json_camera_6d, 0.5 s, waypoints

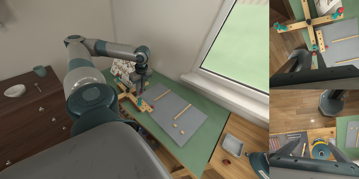R 628 274 149, 0 70 71, -47 -63 62, 128. L 35 19 654, 0 70 71, 85 -37 37, 20. Base. Head 62 45. Camera 691, 0 -70 -71
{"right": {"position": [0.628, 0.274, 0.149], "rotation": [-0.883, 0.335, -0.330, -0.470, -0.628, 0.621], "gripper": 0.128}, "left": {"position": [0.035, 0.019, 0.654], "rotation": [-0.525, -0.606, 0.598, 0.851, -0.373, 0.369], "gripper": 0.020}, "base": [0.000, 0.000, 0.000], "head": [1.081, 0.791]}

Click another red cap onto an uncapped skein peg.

{"right": {"position": [0.628, 0.274, 0.149], "rotation": [-0.883, 0.336, -0.329, -0.470, -0.628, 0.620], "gripper": 0.128}, "left": {"position": [0.035, 0.051, 0.686], "rotation": [-0.525, -0.603, 0.601, 0.851, -0.377, 0.365], "gripper": 0.009}, "base": [0.000, 0.000, 0.000], "head": [1.081, 0.791]}
